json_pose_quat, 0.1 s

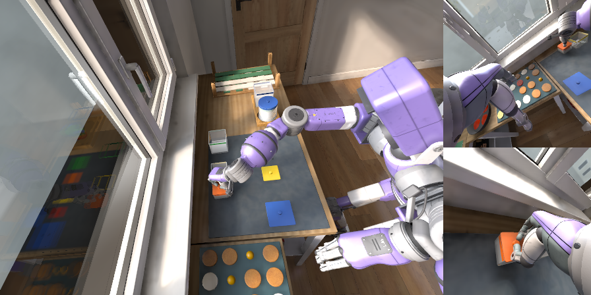R 727 -79 81, 3 -2 -100, 83 -56 3, 3, tips 17 34 107, 18 59 109, 6 45 63, -11 43 56. L 407 271 338, 0 0 -100, -100 0 0, 96, tips 15 12 123, 21 -106 124, 4 -106 125, -13 -107 122. Base. Camera 626 380 915, 8 -63 -77, -99 5 -13
{"right": {"position": [0.727, -0.079, 0.081], "rotation": [0.015, 0.883, 0.469, 0.008], "gripper": 0.003, "thumb": [0.017, 0.034, 0.107], "index": [0.018, 0.059, 0.109], "middle": [0.006, 0.045, 0.063], "ring": [-0.011, 0.043, 0.056]}, "left": {"position": [0.407, 0.271, 0.338], "rotation": [0.000, 0.708, -0.706, 0.000], "gripper": 0.096, "thumb": [0.015, 0.012, 0.123], "index": [0.021, -0.106, 0.124], "middle": [0.004, -0.106, 0.125], "ring": [-0.013, -0.107, 0.122]}, "base": [0.000, 0.000, 0.000]}

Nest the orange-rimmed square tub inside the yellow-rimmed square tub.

{"right": {"position": [0.727, -0.080, 0.088], "gripper": 0.001, "thumb": [0.018, 0.040, 0.103], "index": [0.019, 0.052, 0.105]}}
